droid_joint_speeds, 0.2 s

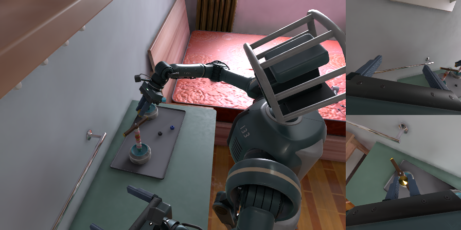R joints 73 39 -61 98 -103 73 4, 559 -100 1068, 38 45 -81, 76 -65 0, 23. L joints -1 42 59 142 -104 77 -5, 367 394 1237, 98 -16 -14, -19 -97 -16, 110. Torso joints 430. Base. Camera 151 594 1769, 26 -69 -68, -94 -34 0

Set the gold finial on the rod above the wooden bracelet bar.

[-0.04, -0.02, -0.04, 0.13, -0.10, -0.03, 0.15, 1.00, 0.00, 0.00, 0.01, 0.00, 0.01, 0.01, 0.00, 0.00, 0.000, 0.000, 0.000, 0.00]
